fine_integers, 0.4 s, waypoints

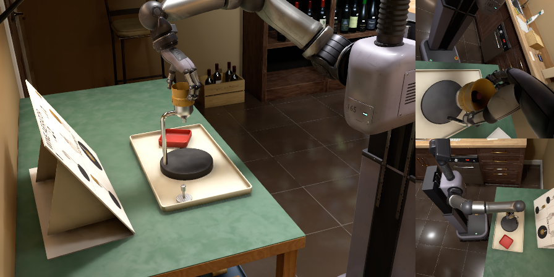R 481 -277 234, 7 -13 -99, -45 88 -15, 68, tips 13 0 104, 18 80 105, 3 80 105, -11 77 102. Base. Camera 978 755 666, -43 -78 -45, -87 49 -3
48135,-27669,23427,-7322,30089,-2257,6785,1300,-39,10434,1778,7967,10526,344,8044,10532,-1056,7728,10182,0,0,0

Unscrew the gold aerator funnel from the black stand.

48035,-27642,23461,1368,31356,-2229,6370,1311,26,10441,1730,7740,10526,349,7820,10524,-1054,7759,10179,-12,7,1
